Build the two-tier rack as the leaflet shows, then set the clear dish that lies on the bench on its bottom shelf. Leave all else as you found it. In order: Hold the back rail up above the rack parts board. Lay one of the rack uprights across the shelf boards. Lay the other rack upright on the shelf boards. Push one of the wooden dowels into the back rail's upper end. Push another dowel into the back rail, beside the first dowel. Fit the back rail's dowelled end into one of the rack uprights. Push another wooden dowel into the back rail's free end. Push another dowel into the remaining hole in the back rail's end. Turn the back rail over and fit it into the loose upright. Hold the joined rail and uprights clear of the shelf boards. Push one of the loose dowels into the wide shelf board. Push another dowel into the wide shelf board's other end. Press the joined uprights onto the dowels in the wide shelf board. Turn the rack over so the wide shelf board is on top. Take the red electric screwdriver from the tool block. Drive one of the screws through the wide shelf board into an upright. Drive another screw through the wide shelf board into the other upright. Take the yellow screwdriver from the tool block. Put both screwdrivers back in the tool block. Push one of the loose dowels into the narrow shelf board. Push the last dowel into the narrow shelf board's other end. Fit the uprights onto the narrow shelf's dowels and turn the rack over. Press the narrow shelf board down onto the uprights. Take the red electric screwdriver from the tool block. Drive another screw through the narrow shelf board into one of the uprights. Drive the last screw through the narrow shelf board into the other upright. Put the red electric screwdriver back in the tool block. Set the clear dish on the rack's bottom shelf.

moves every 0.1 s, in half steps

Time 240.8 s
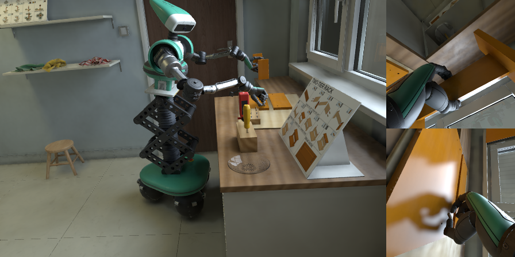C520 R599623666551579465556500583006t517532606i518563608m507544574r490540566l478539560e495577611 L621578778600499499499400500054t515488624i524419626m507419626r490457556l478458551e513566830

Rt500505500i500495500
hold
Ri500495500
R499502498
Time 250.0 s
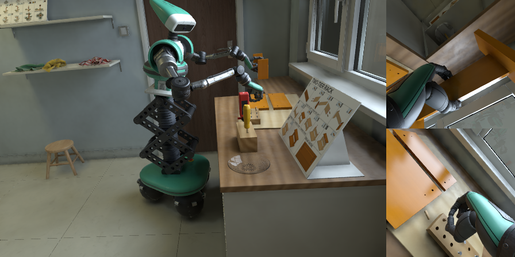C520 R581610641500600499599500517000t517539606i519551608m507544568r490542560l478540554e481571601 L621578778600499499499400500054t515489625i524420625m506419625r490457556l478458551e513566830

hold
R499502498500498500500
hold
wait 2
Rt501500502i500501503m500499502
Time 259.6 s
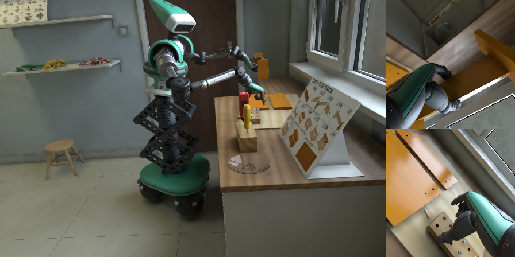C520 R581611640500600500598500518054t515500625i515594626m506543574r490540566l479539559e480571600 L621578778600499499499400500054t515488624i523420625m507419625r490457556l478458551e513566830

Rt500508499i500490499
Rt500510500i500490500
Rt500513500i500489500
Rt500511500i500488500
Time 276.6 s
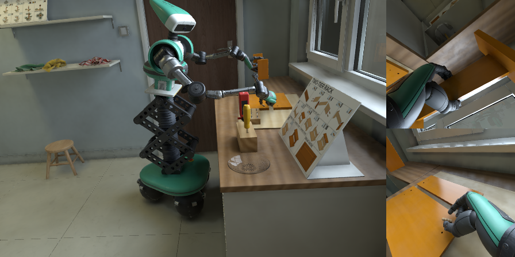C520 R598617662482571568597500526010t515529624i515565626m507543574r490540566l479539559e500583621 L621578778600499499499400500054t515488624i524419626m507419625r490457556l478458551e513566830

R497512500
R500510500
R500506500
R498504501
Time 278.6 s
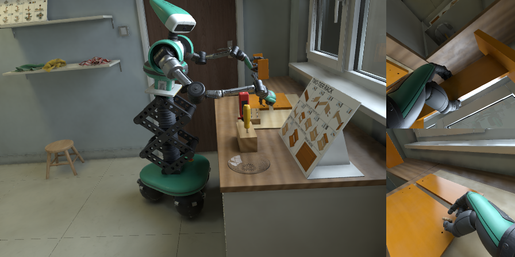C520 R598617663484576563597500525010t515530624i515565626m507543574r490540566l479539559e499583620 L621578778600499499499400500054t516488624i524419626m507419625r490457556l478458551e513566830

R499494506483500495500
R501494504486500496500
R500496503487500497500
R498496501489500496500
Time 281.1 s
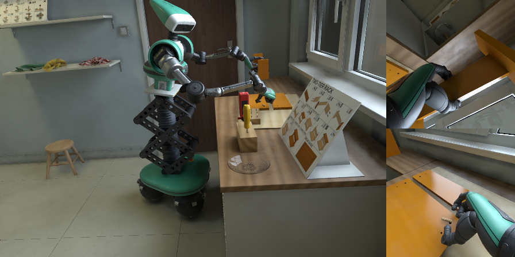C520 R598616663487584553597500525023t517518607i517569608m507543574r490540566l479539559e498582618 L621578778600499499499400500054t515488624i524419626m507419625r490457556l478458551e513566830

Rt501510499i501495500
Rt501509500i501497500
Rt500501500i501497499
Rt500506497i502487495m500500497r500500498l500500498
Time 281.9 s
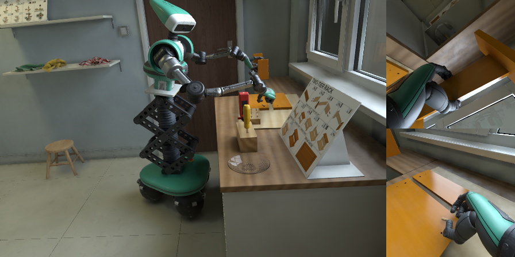C520 R598616663487584553597500525009t517530606i518563607m507543574r490540566l479539560e498582618 L621578778600499499499400500054t515488624i524419626m507419625r490457556l478458551e513566830

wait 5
R500500500
R500502500
R498504501
R498504501
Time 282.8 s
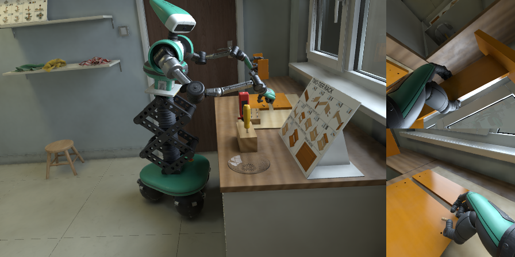C520 R598617663487584553597500525009t517530606i518564607m507543575r490540566l479539560e498582619 L621578778600499499499400500054t515488624i524419626m507419625r490457556l478458551e513566830

R498504501
R500506500
R499506498
R499504498
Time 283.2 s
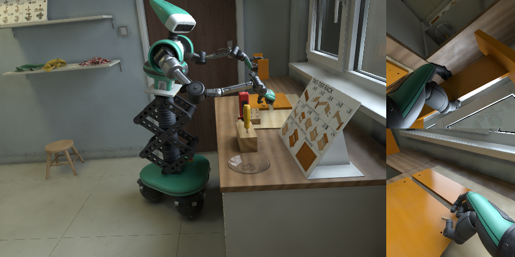C520 R599618663487584553597500525009t517530606i518564607m507543575r490540566l479539560e498582619 L621578778600499499499400500054t515488624i524419626m507419625r490457556l478458551e513566830

R499502498 Lt503471494
hold
R498500501
hold
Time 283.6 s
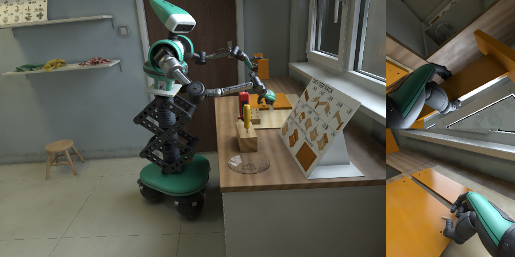C520 R598619663487584553597500525009t517530606i518564607m507543575r490540566l479539560e498583619 L621578778600499499499400500054t516488624i524419626m507419625r490457556l478458551e513566830

hold
hold
R500504500t500501500i500499500
R500512500498498501500t501506498i501495498m500500498r500500498l500500498
R500516500t500502500i500498500m499500500r500500499l500500499
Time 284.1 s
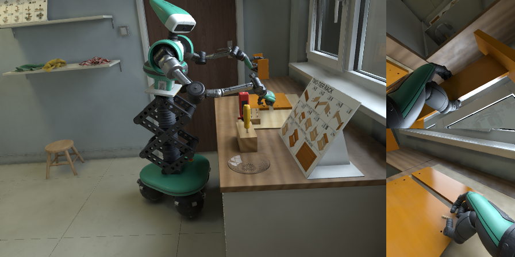C520 R599621663486584552597500526004t518533605i518561607m507543573r490540565l479539559e499583620 L621578778600499499499400500054t516488624i524419626m507419625r490457556l478458551e513566830

R500512500500500500500t501506498i501495498m500500498r500500498l500500498
R499510498t500498501i500502501m500500501r500500501l500500501
R499508498
R499508498
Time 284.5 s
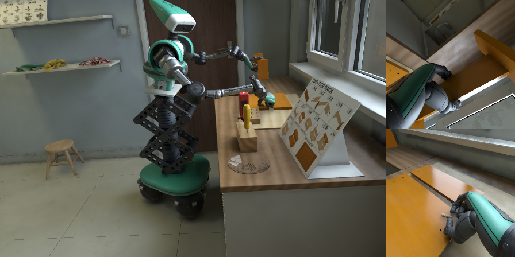C520 R599623663486584552597500525006t518532606i518562607m506543574r490540566l478539559e499583620 L621578778600499499499400500054t516488624i524419626m507419625r490457556l478458551e513566830

R500506500
hold
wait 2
R497500500 Lt501471494
R497502500
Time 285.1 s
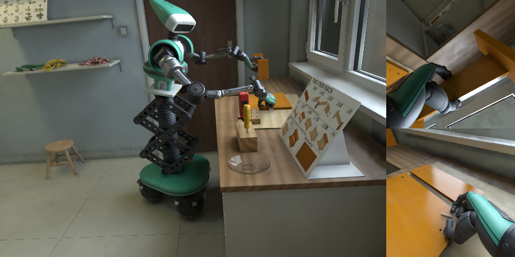C520 R599624663486584552597500525007t518531606i518563607m506543574r490540566l478539559e499584621 L621578778600499499499400500054t516488624i524419626m507419625r490457556l478458551e513566830

hold
R500500500
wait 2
Rt500503500i500498500
Rt500505500i500495500
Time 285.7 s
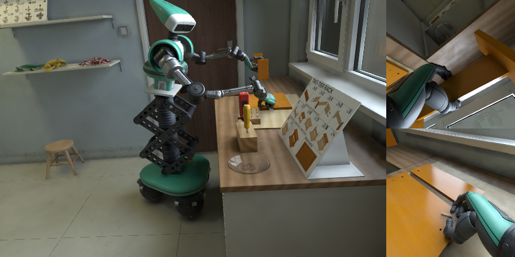C520 R599624663486584552597500525005t518533606i518561608m506543574r490540566l478539559e499584621 L621578778600499499499400500054t515488624i524419626m507419625r490457556l478458551e513566830

hold
Ri500495500
Ri500495500
Rt499501500
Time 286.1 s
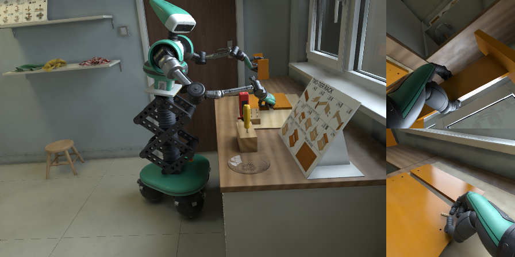C520 R599624663486584552597500525000t518536606i519555608m506543574r490540566l478539560e499584621 L621578778600499499499400500054t515488624i524419626m507419625r490457556l478458551e513566830

Rt499502500i500495500
Rt500499499i500499499
Rt500502498i500497498m500500498r500501498l501500498
Rm500500497r500500497
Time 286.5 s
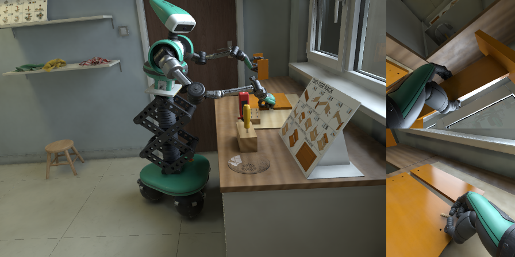C520 R599624663486584552597500525000t518536606i519554607m506543573r490540565l479539558e499584621 L621578778600499499499400500054t515488624i524419626m507419625r490457556l478458551e513566830

Rm500500497r500500497l501500497
Rt500502500i500498500m500500497r500500497
Rm500500497l500501498
Rm500500497r500501498
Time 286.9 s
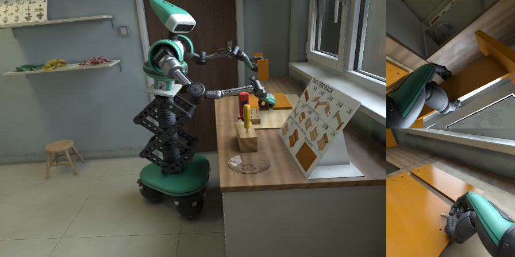C520 R599624663486584552597500525000t518536606i519554608m507544569r490540562l479540556e499584621 L621578778600499499499400500054t514488624i524419626m507418626r490457556l478458551e513566830

Rt500503499i500498499l500501499
Ri500497498r500501498
R498498501t501504498i501496498m500501498l500501498
R498494501t500502499i500498499l500500499
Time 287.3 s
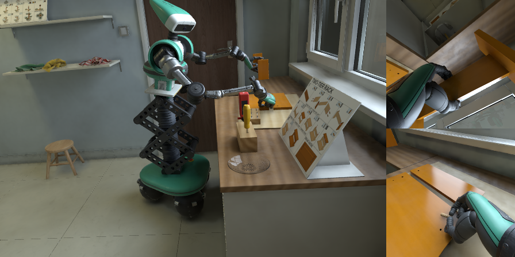C520 R599624663486584552597500525000t518536606i519554608m507544567r490541560l479541554e499584621 L621578778600499499499400500054t514488624i524419626m507418626r490457556l478458551e513566830

R499490498m499500500
R499486498m500500501
R500484500r500500501l500500501
R500482500 Lt503471495
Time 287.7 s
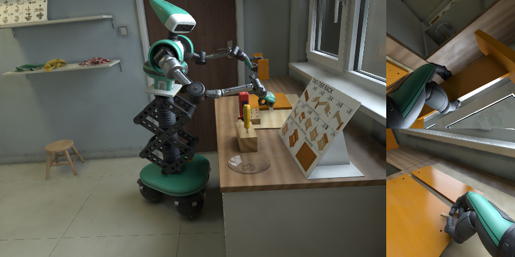C520 R599621663486584552597500525000t518536606i519554608m507544567r490541560l478540554e499583620 L621578778600499499499400500054t514488624i524419626m507418626r490457556l478458551e513566830

R500482500
R499484498
R499488498
hold
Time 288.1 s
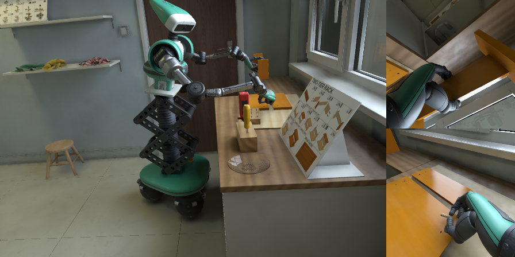C520 R599618663486584552597500525000t518536606i519554608m507544567r490541560l478540555e499582619 L621578778600499499499400500054t515488625i524419626m507419626r490457556l478458551e513566830

hold
hold
R498496501489496493500
R498492501477492485500e497488487
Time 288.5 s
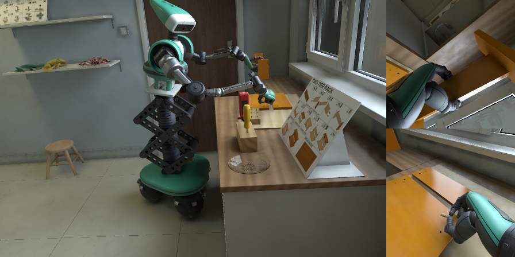C520 R599618663488587548596498527000t518536606i519554608m507544567r490541560l478540555e499582619 L621578778600500499500400500054t515488625i524419626m507419626r490457556l478458551e513566830

R500488503471488480500e496486483
R498488501469488481500
R497492503469490481500
R500490503471490480500
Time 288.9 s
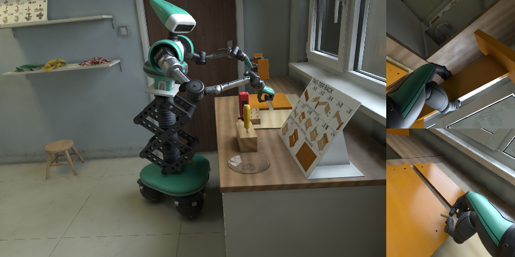C520 R599617663498596526593492536000t518536606i519554608m507544567r490541560l478540555e498580616 L621578778600499499499400500054t515488625i524419626m507419626r490457556l478458551e513566830

R497492503471488480500
R497492503469488481500
R497492503471488483500
R500494503472488481500
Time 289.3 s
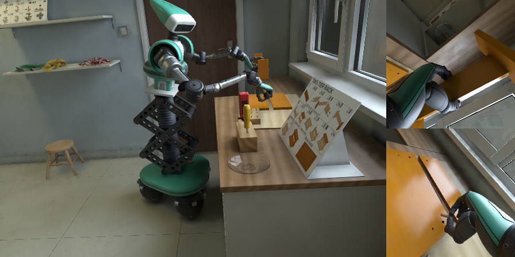C520 R599615662510599505588488546000t518536606i519554608m507544567r490541560l478540555e497579614 L621578778600499499499400500054t515488625i524419626m507419626r490457556l478458551e513566830

R498494501471490480500
R497496503469490481500
R497496503469488481500
R497498503471488480500
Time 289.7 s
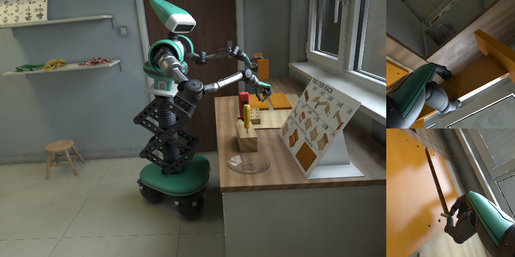C520 R600614662525596485582488556000t518536606i519554608m507544567r490541560l478540555e496578613 L621578778600499499499400500054t515488625i524419626m507419626r490457556l478458551e513566830

R497498503471490480500
R497500503471490483500
R497498503469488481500
R497500503471488480500
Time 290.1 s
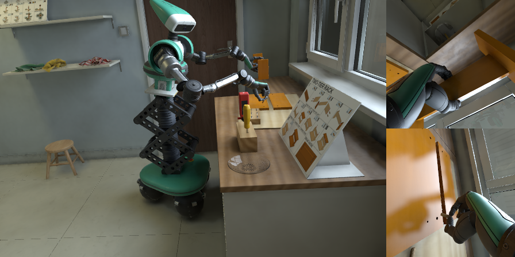C520 R600614662540586467575490565000t518536606i519554608m507544567r490541560l478540555e494579613 L621578778600499499499400500054t515488625i524419626m507419626r490457556l478458551e513566830

R497502503471488480500
R496504501469490481500
R496502501471490483500
R497502503472490481500
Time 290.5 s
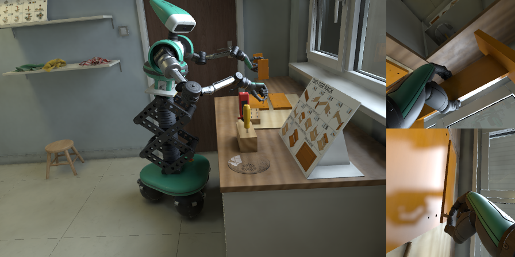C520 R600614662554571454569495572000t518536606i519554608m507544567r490541560l478540555e493580613 L621578778600499499499400500054t515488625i524419626m507419626r490457556l478458551e513566830

R498502501475490482500
R498504501477490485500
R497502500480492488500
R497502500484494490500
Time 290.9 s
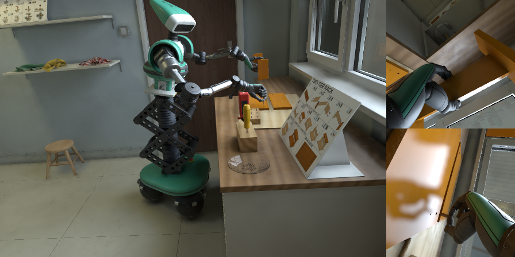C520 R600614662564557447564500577000t518536606i519554608m507544567r490541560l478540555e491582613 L621578778600499499499400500054t515488625i524419626m507419626r490457556l478458551e513566830

hold
hold
hold
R499504498
R500510497
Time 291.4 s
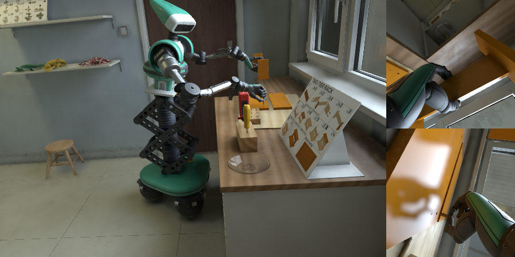C520 R600615662565555447563501578000t518536606i519554608m507544567r490541560l478540555e490582613 L621578778600499499499400500054t515488625i524419626m507419626r490457556l478458551e513566830

R500510497
R499506498
R499504498
R500504500
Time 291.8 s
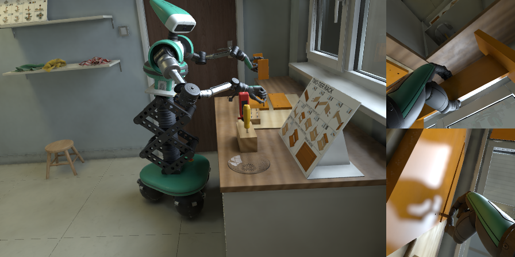C520 R600617661565555447563501578000t518536606i519554608m507544567r490541560l478540555e490583613 L621578778600499499499400500054t515488625i524419626m507419626r490457556l478458551e513566830

R498504501
hold
R499502498
R499502498
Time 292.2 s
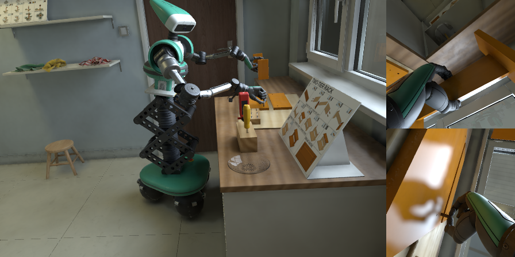C520 R600618662565555447563500578000t518536606i519554608m507544567r490541560l478540555e490583613 L621578778600499499499400500054t515488625i524419626m507419626r490457556l478458551e513566830

hold
hold
hold
Rt501504498i501495497r500500499l501500499
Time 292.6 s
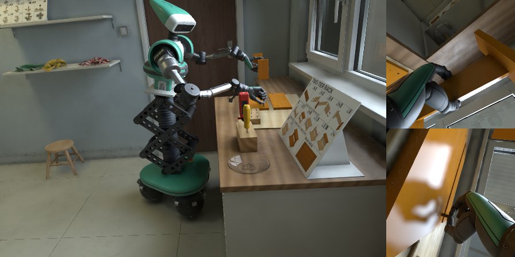C520 R600618661565555447563500578000t518536606i519554608m507544567r490541560l478540555e490583613 L621578778600499499499400500054t515488625i524419626m507419626r490457556l478458551e513566830

R498498501t501505498m500500498r500501498l500500498
R498500501i501494497m500500497r500501497l500501498
Rl500501498
R500502500m500501498r499501498l500501498
